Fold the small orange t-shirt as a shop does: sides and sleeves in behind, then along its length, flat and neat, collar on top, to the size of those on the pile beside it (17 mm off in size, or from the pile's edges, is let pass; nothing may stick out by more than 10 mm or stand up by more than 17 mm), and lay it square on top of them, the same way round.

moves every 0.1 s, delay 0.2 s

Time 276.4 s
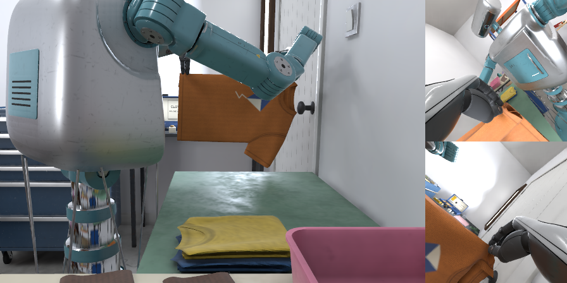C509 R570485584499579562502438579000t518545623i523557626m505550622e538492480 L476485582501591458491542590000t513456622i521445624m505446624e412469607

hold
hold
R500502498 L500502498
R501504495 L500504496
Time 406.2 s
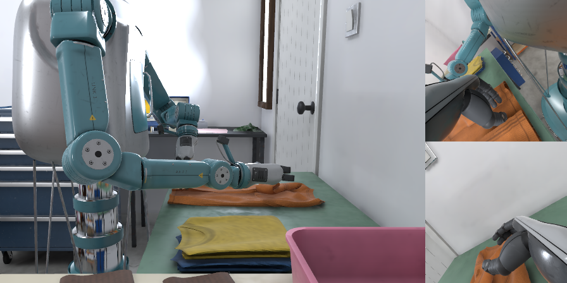C509 R543555492531527591595499469046t515516624i521578625m504578625e445532419 L481567508500600500489500599022t515471624i521435625m504434625e457523600

R499489493488494503500 L508485504500498500500t500502500i500499500m500499500
R498489493488494503500e518481473 L509486504500498500500m500499500
R497489494488494503500e519480475 L510486504500497500500i500499500m500499500
R497490494488494503500e519480478 L511486505500494500500m500499500
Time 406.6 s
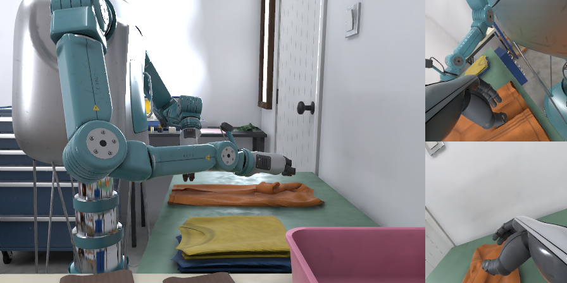C509 R542551489521545587597499477046t515516624i521578625m504578625e451526408 L485560510500600500486500599025t514473624i521433626m504433625e459522601

R498490494487493503500e519480481 L511487506500491500500t501501500i500499500m500499500
R497490495486493502500e518480484 L511487507500489500500i500499500m500499500
R496490495486493500500i500499500 L512488507500487500500t500502500i500499500m500499500
R496490495486492499500 L513488508500485500500t500501500i500499500
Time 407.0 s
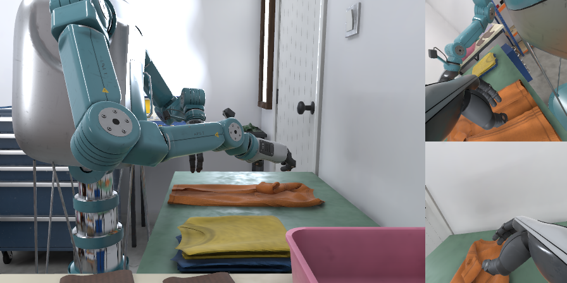C509 R540547486511562577599498487046t515516624i521578625m504578625e459518400 L490554513500600500472500596027t515474624i521432626m504432625e460520602

R496490496485492499500t501500500i500501500 L514488508500485500500t500501500i500499500m500499500
R496491496485492498500i499500500m500499500 L515488509500486500500
R495491495485492498500 L516488509500486500500t500501500i500499500m500499500
R495491496485493499500t500505500i500497500m500498500 L517488510500486500500m500499500
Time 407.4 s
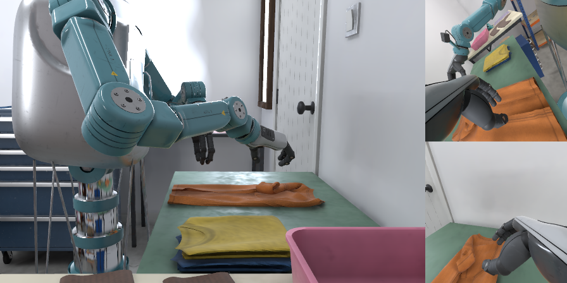C509 R538544483505578563600494500046t515516624i521578625m504577625e465510396 L496549517500600500452500588029t515475624i521431626m504431625e459520603

R495491496485493499500t500501500i500499500m500499500 L517488511500486499500t500502500i500499500m500499500
R494492497485492498500t500503500i500498500m500499500 L518488512500486499500i500499500m500499500
R493492497485492498500t500499500i500500501 L518489512501486500500i500499500m500499500
R493492497485492499500 L519489513501486500500i500499500
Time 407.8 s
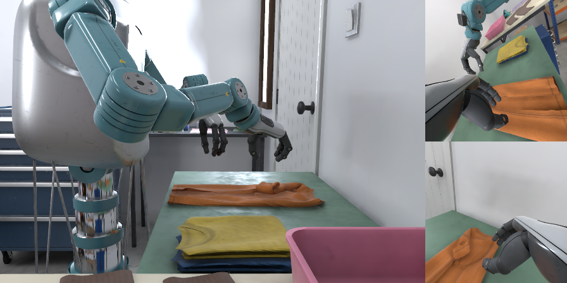C509 R536541481501589546599493510042t515519624i521576625m504576625e470505395 L503544521501600499436501577031t515477624i521430626m504430625e460520603

R493492497485492499500 L520489514500485500500t500501500i500499500m500499500
R493493498485493499500i500500499 L521490514500485500500i500499500
R493493498485493499500 L521490514500486500500t500501500i500499500m500499500
R493495498486493499500 L520491513500488500500
